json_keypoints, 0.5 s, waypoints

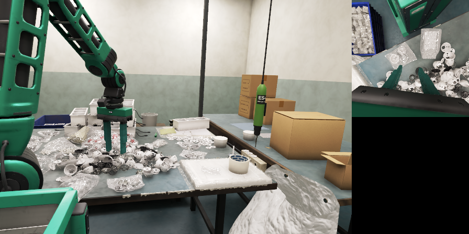R 603 -264 896, 0 -1 -100, 54 84 -1, 56. Camera -236 -325 1197, 96 -20 -20, -20 -98 3
{"arm": {"points": [603.3, -262.6, 1016.2, 582.7, -295.7, 896.5, 624.0, -231.3, 896.0]}}

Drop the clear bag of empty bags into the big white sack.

{"arm": {"points": [603.0, -159.3, 989.4, 585.4, -193.5, 869.4, 619.5, -125.0, 869.3]}}
